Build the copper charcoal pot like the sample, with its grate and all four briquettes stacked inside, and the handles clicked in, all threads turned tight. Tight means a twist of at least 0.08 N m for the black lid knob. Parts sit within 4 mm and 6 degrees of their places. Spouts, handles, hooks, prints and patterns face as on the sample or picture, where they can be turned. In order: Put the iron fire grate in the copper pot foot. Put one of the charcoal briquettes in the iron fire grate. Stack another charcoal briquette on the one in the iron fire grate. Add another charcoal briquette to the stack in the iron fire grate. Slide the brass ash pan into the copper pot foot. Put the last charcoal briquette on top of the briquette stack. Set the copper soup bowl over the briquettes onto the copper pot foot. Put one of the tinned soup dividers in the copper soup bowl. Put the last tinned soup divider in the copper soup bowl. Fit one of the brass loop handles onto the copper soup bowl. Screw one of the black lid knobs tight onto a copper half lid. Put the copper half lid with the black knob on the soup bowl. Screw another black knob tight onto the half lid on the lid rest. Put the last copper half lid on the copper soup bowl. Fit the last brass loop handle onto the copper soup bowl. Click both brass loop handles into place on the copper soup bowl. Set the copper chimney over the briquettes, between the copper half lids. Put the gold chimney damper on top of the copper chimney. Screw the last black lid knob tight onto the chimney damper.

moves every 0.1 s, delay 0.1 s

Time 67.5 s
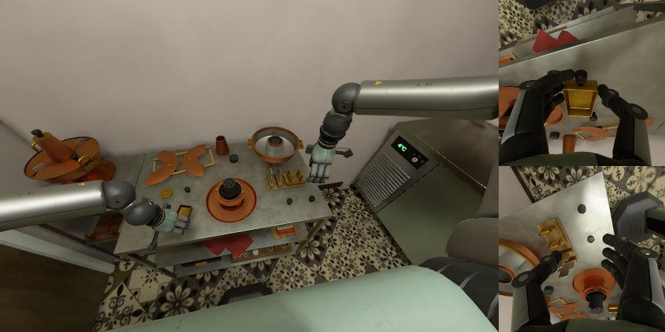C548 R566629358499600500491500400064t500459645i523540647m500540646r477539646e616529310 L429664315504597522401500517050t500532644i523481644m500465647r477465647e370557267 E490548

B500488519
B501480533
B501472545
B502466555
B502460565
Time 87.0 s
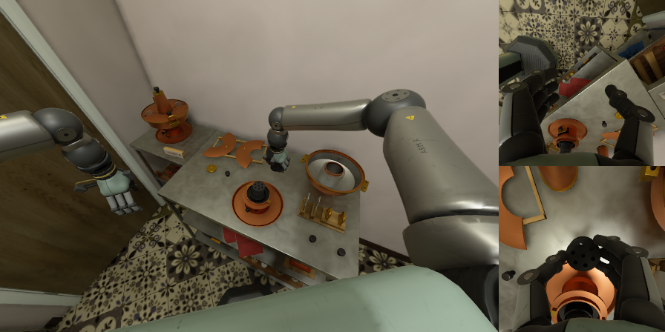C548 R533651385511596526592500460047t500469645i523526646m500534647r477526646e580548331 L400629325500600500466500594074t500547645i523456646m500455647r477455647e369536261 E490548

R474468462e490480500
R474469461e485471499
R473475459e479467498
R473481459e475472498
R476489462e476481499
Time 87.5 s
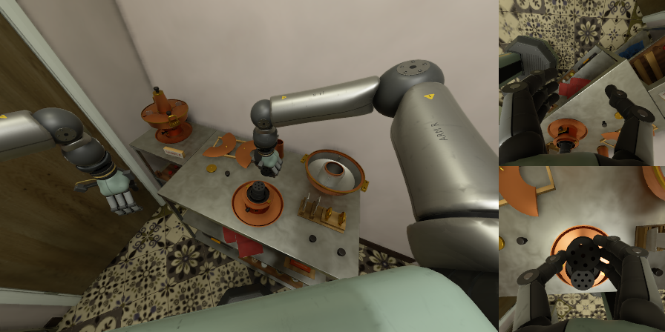C548 R518634362512596526592500460047t500469645i523526646m500534647r477526646e572531329 L400629325500600500466500594074t500547645i523456646m500455647r477455647e369536261 E490548

R480494469e476483498
R488503479e481491499
R495508489
R499507495
hold
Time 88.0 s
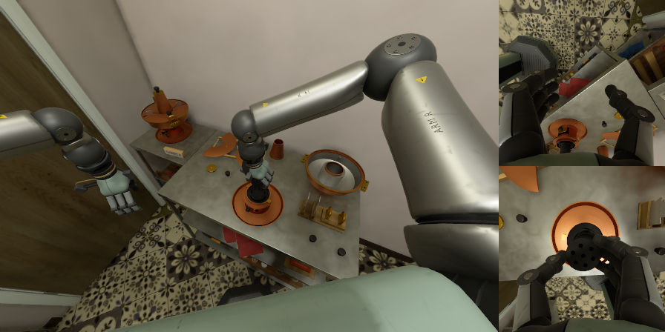C548 R511633351512596526591499459047t500469645i523526646m500534647r477526646e565527329 L400629325500600500466500594074t500547645i523456646m500455647r477455647e370536262 E490548

hold
hold
hold
hold
hold
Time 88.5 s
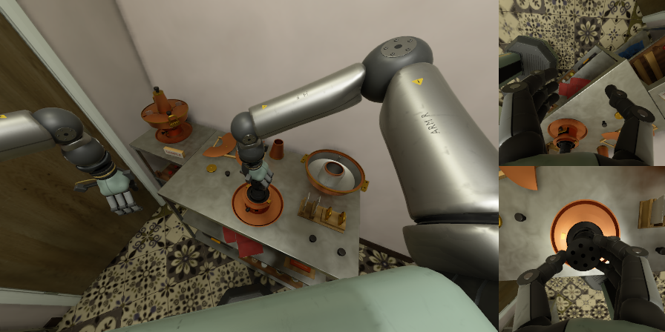C548 R510634350512596526591499460047t500469645i523526646m500534647r477526646e565527329 L400629325500600500466500594074t500547645i523456646m500455647r477455647e369536261 E490548

hold
hold
R504504500499500500500
R507509502498500499500
R506510502498500499500
R503508500
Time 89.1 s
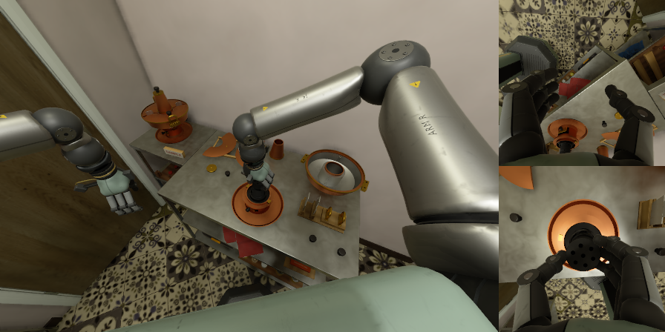C548 R512637351513596523591497459047t500469645i523526646m500534647r477526646e565530330 L400629325500600500466500594074t500547645i523456646m500455647r477455647e369536261 E490548

R501507499
R501506499
hold
R502501499
hold
hold
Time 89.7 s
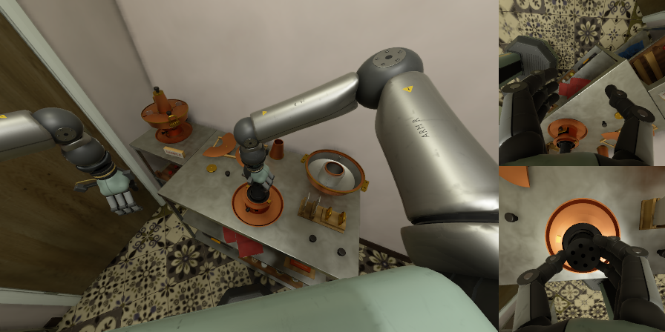C548 R512640351513596523591498460047t500469645i523526646m500534647r477526646e565531330 L400629325500600500466500594074t500547645i523456646m500455647r477455647e369536261 E490548

Rt500509498m500489498r500497499
Rt500503500i500499500m500496500r500499500
Rt500499500i500501500m500501500r500501500
hold
Rt500499500i500501500m500501500r500501500
R501500499i500502500m500501500r500502500
Rt500497500i500503500m500503500r500504500
Rt500493500i500509500m500507500r500510500
Rt500489500i500513501m500509500r500512501
Rt500488500i500515501m500511500r500513501
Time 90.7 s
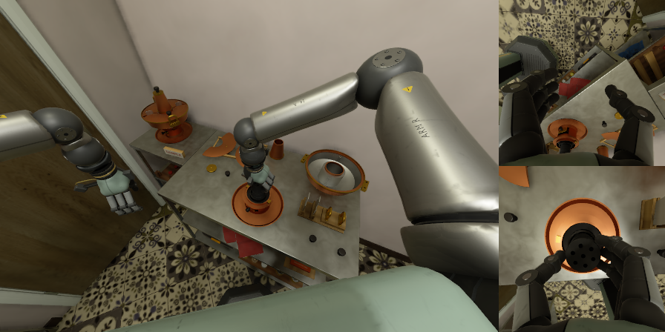C548 R512640351513596523591497460055t500465645i523530646m500538647r477531646e565531330 L400629325500600500466500594074t500547645i523456646m500455647r477455647e369536261 E490548

Rt500488500i500514500m500511499r500513500
Rt500488500i500513500m500511500r500512500
Rt500487500i500512500m500512500r500512500
Rt500487500i500512500m500512500r500512500
Rt500487500i500512500m500512500r500512500
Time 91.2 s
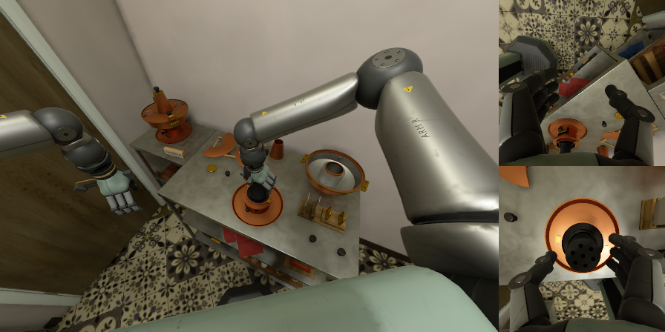C548 R512640351513596523591497460088t500449645i523550647m500554647r477550647e565531330 L400629325500600500466500594074t500547645i523456646m500455647r477455647e369536261 E490548

Rt500487500i500512500m500512500r500512500
Rt500489500i500512500m500511500r500512500
Rt500491500i500510499m500509499r500511499
Rt500492500
Ri500503500m500501500r500503500
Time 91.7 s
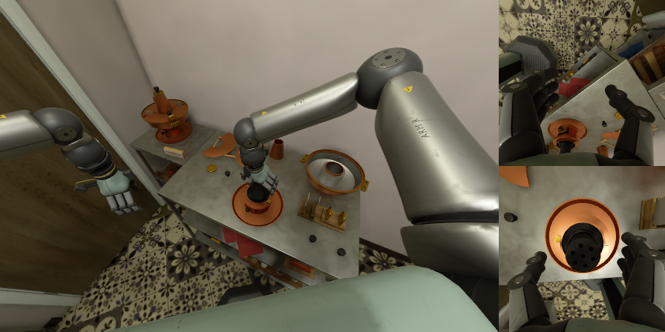C548 R512640351513596523591497460124t500431645i523569647m500573647r477570647e565531330 L400629325500600500466500594074t500547645i523456646m500455647r477455647e369536261 E490548

Rm500499500
Rm500498500
hold
Rm500499500
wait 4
R501498499
R501489499
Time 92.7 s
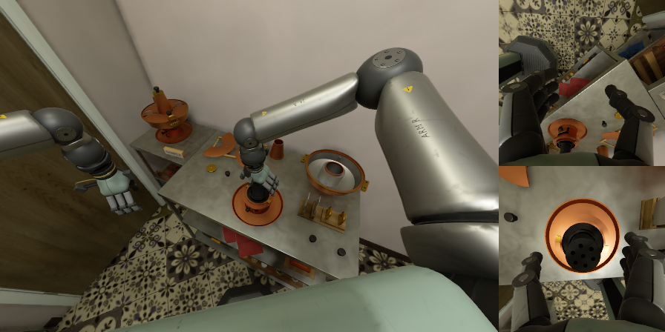C548 R512640351513596523591497460126t500426645i523571647m500572646r477572647e565531330 L400629325500600500466500594074t500547645i523456646m500455647r477455647e369536261 E490548

R503478500
R512473503499500501500
R523476507498501501500
R537488512498502501500
R547500515497503502500e540501492
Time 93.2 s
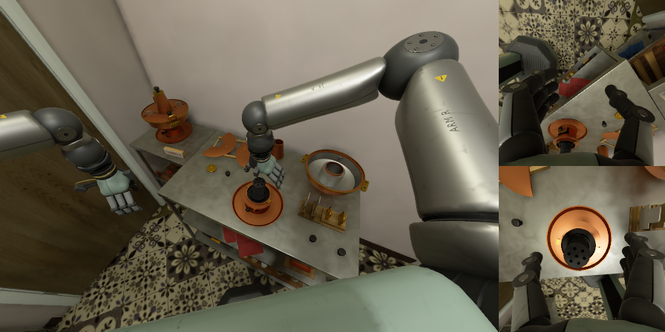C548 R518630354512597522591498459126t500426645i523571647m500572646r477572647e572526328 L400629325500600500466500594074t500547645i523456646m500455647r477455647e370536262 E490548

R551507516497503503500e541506491
R551508517497503502500e540508490
R550508517497503502500e536509489
R549507516497503502500
R550507516497503502500
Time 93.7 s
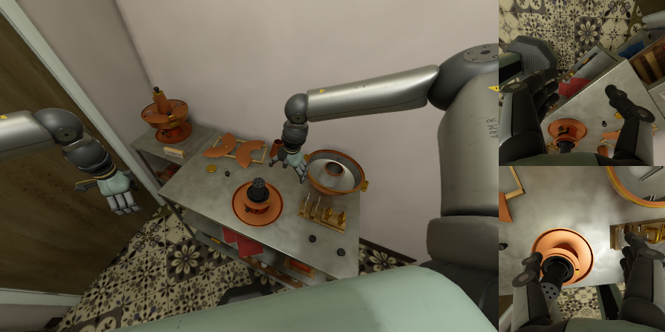C548 R544634363509598515589499454126t500426645i523571647m500572646r477572647e594528323 L400629325500600500466500594074t500547645i523456646m500455647r477455647e369536261 E490548

R550508517497503503500
R550508517498504503500e527518488
R550508516498504502500
R549508515497503502500
R549507516497503502500e512512494
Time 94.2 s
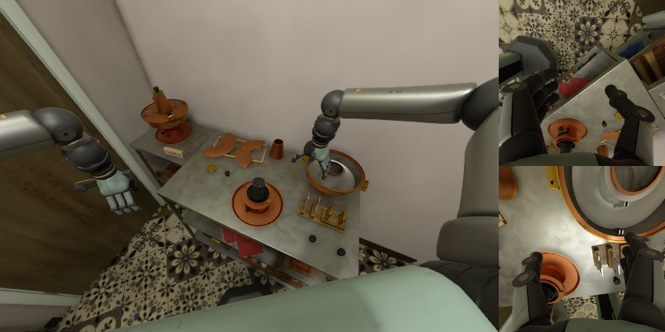C548 R573639374505600508585500448126t500426645i523571647m500572646r477572647e612536315 L400629325500600500466500594074t500547645i523456646m500455647r477455647e369536261 E490548

R549508516497503502500e509517497
R549508516497503502500e504515500
R548508515497503502500e498510503
R546507515498503501500e494510506
R539506513498502501500e491514509
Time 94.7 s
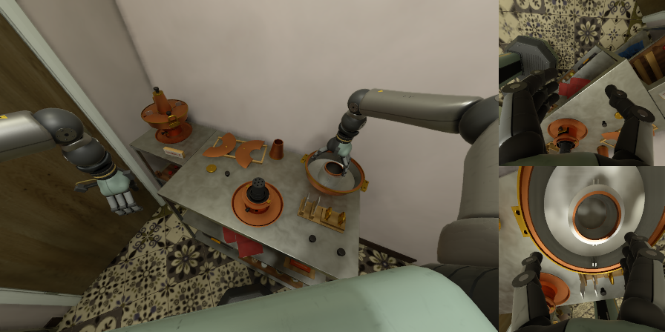C548 R596643382501600502583500444126t500426645i523571647m500572646r477572647e614542314 L400629325500600500466500594074t500547645i523456646m500455647r477455647e369535261 E490548

R531506510498502501500
R519510505
R507512501
R501508499
hold
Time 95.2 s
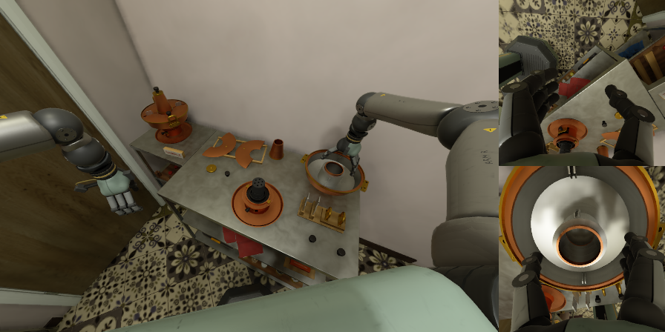C548 R608649386500600499581500442126t500426645i523571647m500572646r477572647e611548317 L400629325500600500466500594074t500547645i523456646m500455647r477455647e369536261 E490548

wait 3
R499499499
hold
hold
R499499498
hold
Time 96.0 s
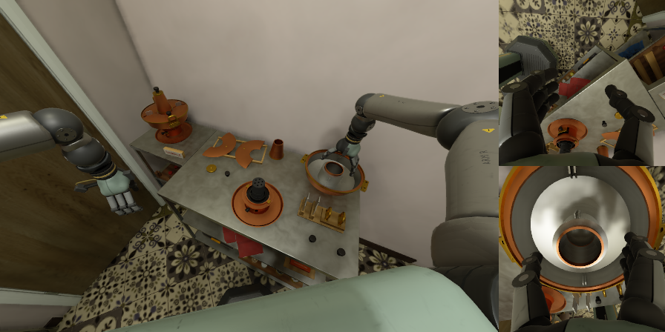C548 R608649387500600500581500442126t500426645i523571647m500572646r477572647e611548317 L400629325500600500466500594074t500547645i523456646m500455647r477455647e369536261 E490548

hold
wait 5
R498507498
R496516497501500500500
R496524497
R499526498
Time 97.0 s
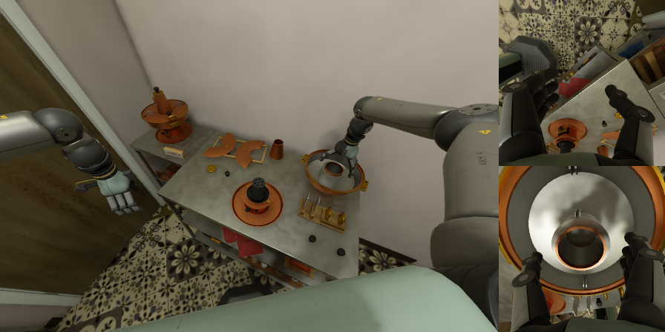C548 R607654386500600500581500442126t500426645i523571647m500572646r477572647e611551317 L400629325500600500466500594074t500547645i523456646m500455647r477455647e369536261 E490548

R500523498
R500517499
R499509499
hold
hold
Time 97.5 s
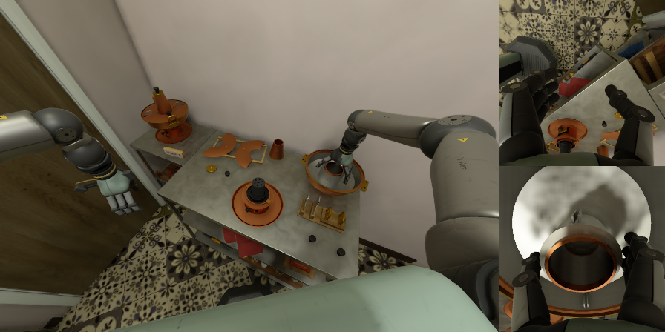C548 R606663386500600500581500442126t500426645i523571647m500572646r477572647e609556319 L400629325500600500466500594074t500547645i523456646m500455647r477455647e369536261 E490548

hold
Rt500501500i500499500m500498500r500499500
Rt500505500i500495500m500494500r500495500
Rt500508500i500492500m500491500r500492500
Rt500510500i500490500m500490500r500490500
Rt500510500i500490500m500490500r500490500
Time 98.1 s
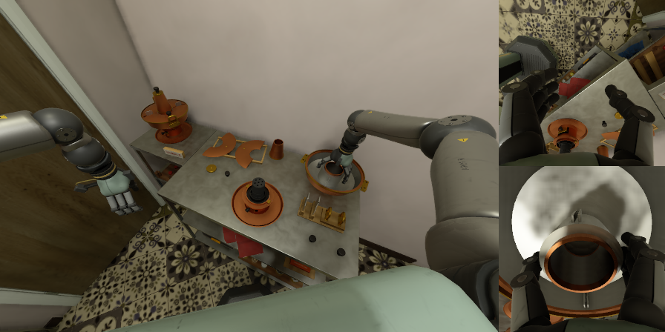C548 R606663386500600500581500442111t500434646i523563647m500563647r477564647e609556319 L400629325500600500466500594074t500547645i523456646m500455647r477455647e369536261 E490548

Rt500508500i500489500m500489500r500489500
Rt500502500i500489500m500501500r500489500
Rt500497500i500502500m500499501r500502500
Rt500514503i500496501m500491502r500496501
Rt500533502i500488501m500481501r500488501
Rt500546498i500478500m500475500r500478500
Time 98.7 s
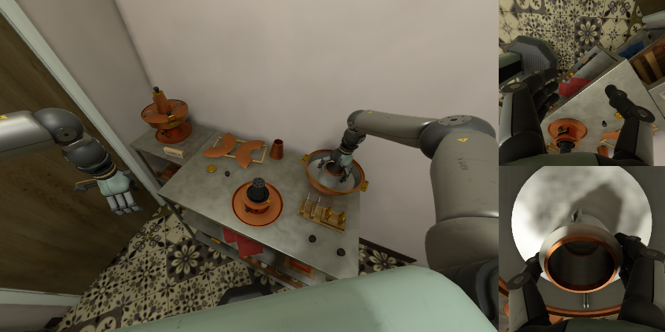C548 R606663386500600500581500442105t500437646i523556647m500560647r477556647e608556319 L400629325500600500466500594074t500547645i523456646m500455647r477455647e369536261 E490548

Ri500478500m500474500r500478500
Rt500543496i500474499m500469500r500474499
hold
hold
R500487497
R497475496
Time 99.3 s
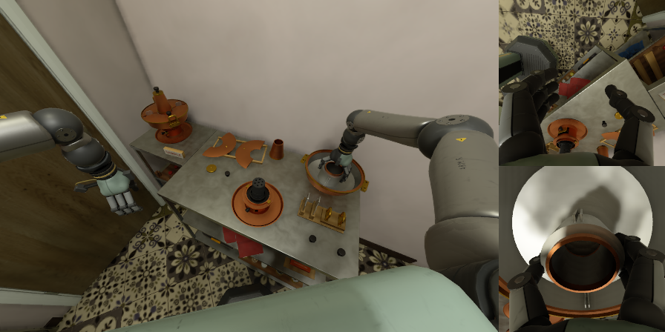C548 R606663386501600500581499442102t500440646i523555647m500560647r477555647e608556319 L400629324500600500466500594074t500547645i523456646m500455647r477455647e369536261 E490548

R485464495
R471454491t500543496i500476499m500471500r500476499
R464454487501501501500
R463458487 L497500497
R463465486500501500500
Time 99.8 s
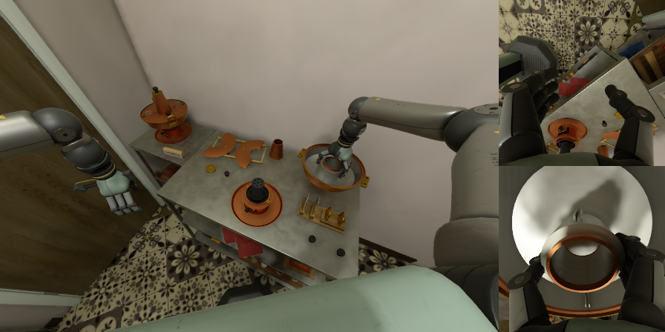C548 R595647381500600501581501441102t500441646i523556647m500560647r477555647e614546313 L399629324500600500466500594074t500547645i523456646m500455647r477455647e368536260 E490548

R462468487
R460471487
R459472485500501500500e490488506
R459473484e487483507
R459473484e484481508
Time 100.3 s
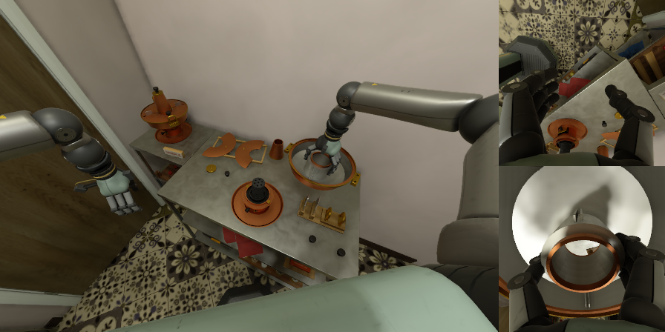C548 R574634374500600501580500440102t500441646i523556647m500560647r477555647e612539314 L400629324499600500466500594074t500547645i523456646m500455647r477455647e368536260 E490548

R459473485500501501500e484484508
R459473485e481479508
R460474485e479478508
R459473484e477481509
R460474484500501500500e475479508
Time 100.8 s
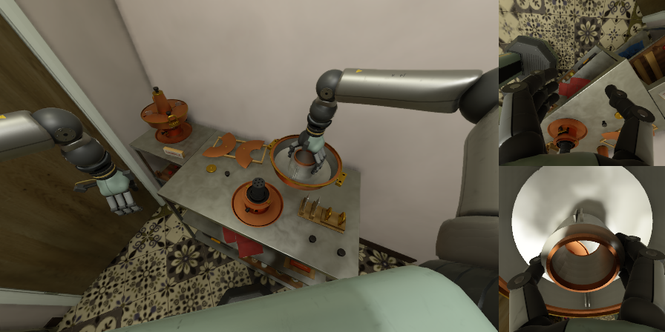C548 R553623366500600501579501439102t500441646i523556647m500560647r477555647e604529317 L400629324500600500466500594074t500547645i523456646m500455647r477455647e369536260 E490548

R460474485e474478507
R460477484500501500500e474483507
R458480483e470485508
R458487483e467483507
R458491484500501501500e467489508
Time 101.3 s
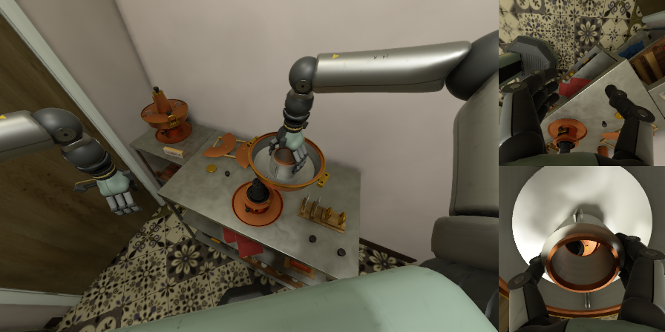C548 R531614358500600501578500437102t500441646i523556647m500560647r477555647e590519320 L400629324500600500466500594074t500547645i523456646m500455647r477455647e369536261 E490548

R461494485e470496509
R466495486e473499508
R476495490500501500500e478500506
R483495492e483500504
R493495495e490499502
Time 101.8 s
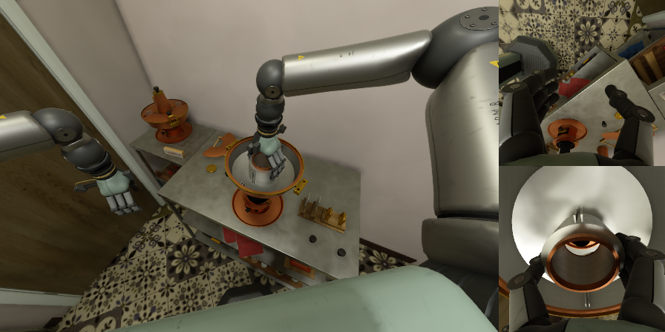C548 R514614352500600501577500436102t500441646i523556647m500560647r477555647e580519323 L400629324500600500466500594074t500547645i523456646m500455647r477455647e369536261 E490548

Re496499500
R502494499
hold
hold
hold
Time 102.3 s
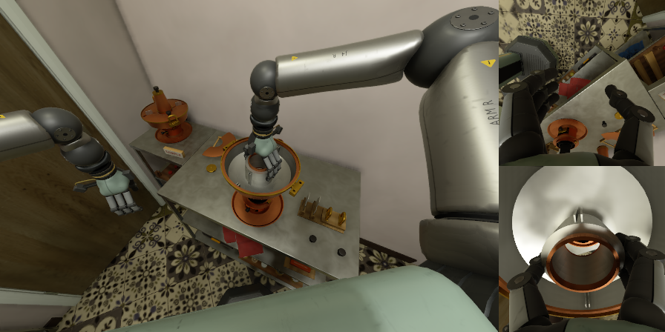C548 R512614351500600501577500436102t500441646i523556647m500560647r477555647e578519324 L400629324500600500466500594074t500547645i523456646m500455647r477455647e369535260 E490548

R501494498
R502494497
hold
hold
R501494499
hold
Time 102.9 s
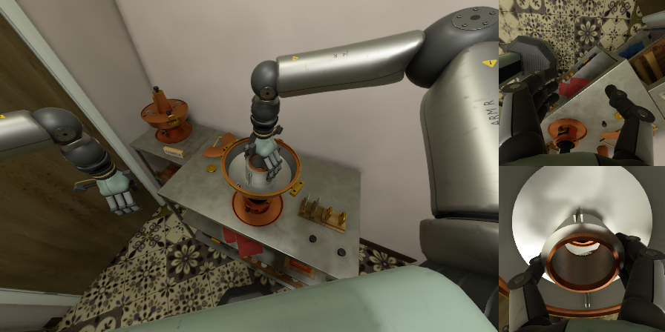C548 R512614351500600501577500436102t500441646i523556647m500560647r477555647e578519324 L400629324500600500466500594074t500547645i523456646m500455647r477455647e369536261 E490548

R501499498
R501508498e496506504
R501516498e495509505
R501518499e495513506
R501519498e494514506
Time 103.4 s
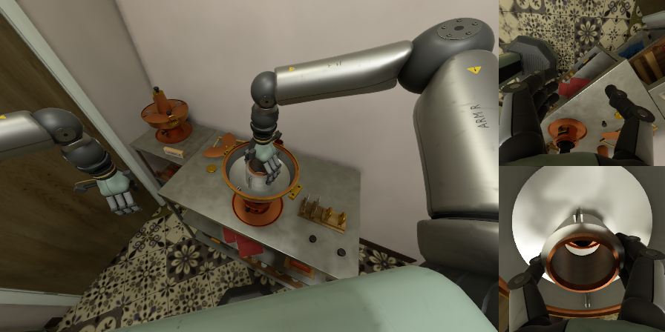C548 R512621351500600501577500436102t500441646i523556647m500560647r477555647e578521325 L400629324500600500466500594074t500547645i523456646m500455647r477455647e369536261 E490548

R501519499e495512505
R501520498e494512505
R501520498e494513505
R500516498e494511504
R501512498e496509503
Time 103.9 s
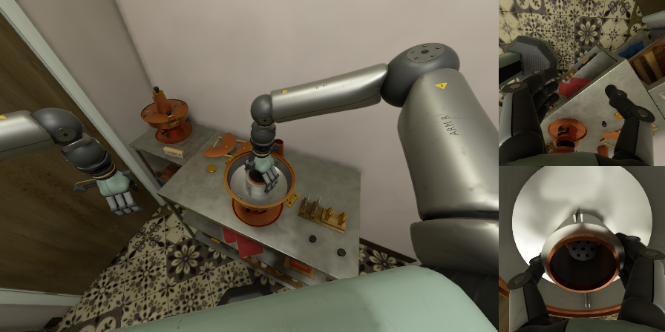C548 R512636351500600500577500436102t500441646i523556647m500560647r477555647e575530328 L400629324500600500466500594074t500547645i523456646m500455647r477455647e369536260 E490548

R501506499e497506502
Re497503501
hold
hold
R501494498
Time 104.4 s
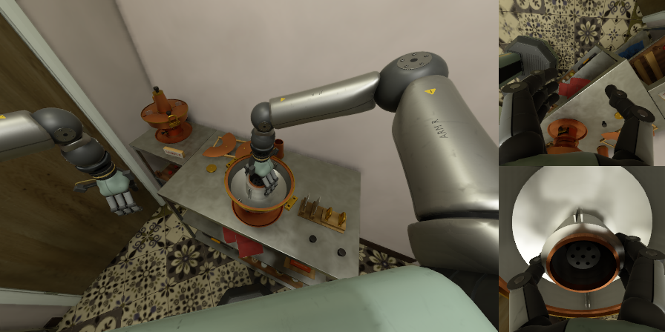C548 R512639351500600501577500436102t500441646i523556647m500560647r477555647e575533329 L400629324500600500466500594074t500547645i523456646m500455647r477455647e369536261 E490548

hold
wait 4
R501494499499500501500
R503495501497500502500
R505495503496500503500
R506496503495501504500
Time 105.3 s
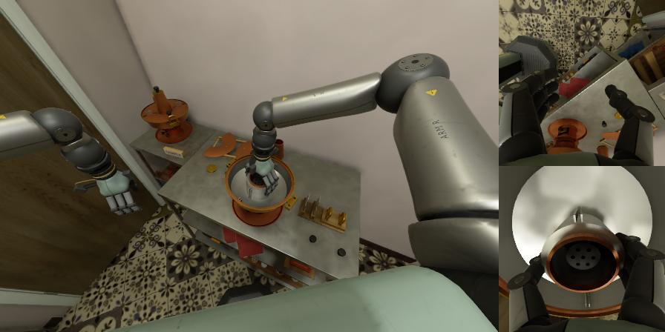C548 R513640352498600498577500436102t500441646i523556647m500560647r477555647e576533329 L400629324500600500466500594074t500547645i523456646m500455647r477455647e369536261 E490548

R505496503496500504500
R503497501498500502500
R501497499
R499496497
R498494496
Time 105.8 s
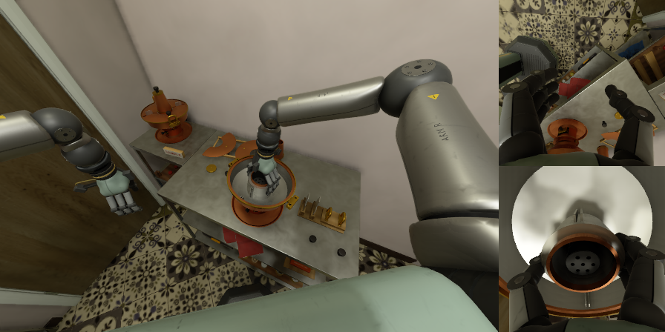C548 R514641353494600493576500435102t500441646i523556647m500560647r477555647e579535329 L400629324500600500466500594074t500547645i523456646m500455647r477455647e369536260 E490548

R498493496
R499494496
R499494497
R500495497501500499500
R499496497
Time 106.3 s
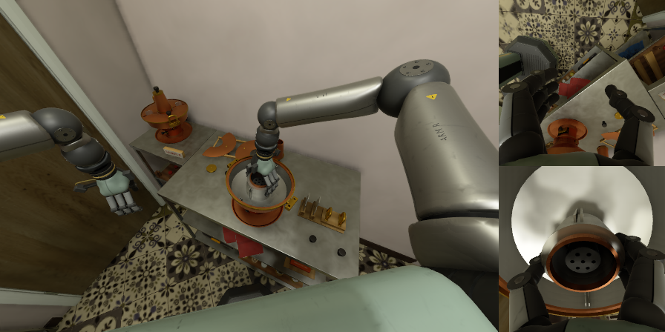C548 R513641352495600493576500435102t500441646i523556647m500560647r477555647e578535329 L400629324500600500466500594074t500547645i523456646m500455647r477455647e369536260 E490548

R499497496502500498500
R499497496503500498500
R499497497503500498500
R500497498503500498500
R500497498502500498500
